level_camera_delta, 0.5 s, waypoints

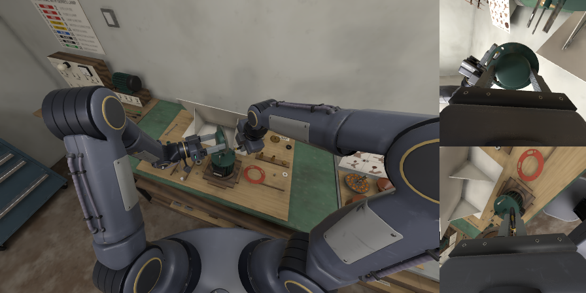R 89 493 388, -13 95 27, 32 30 -90, 11. L -4 484 410, 94 1 34, -33 31 89, 75. Base. Head 0 52. Camera 792, 0 78 62, 100 0 0

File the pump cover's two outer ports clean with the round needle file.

R495502496500500500489 L500498502504500501490 B500500500
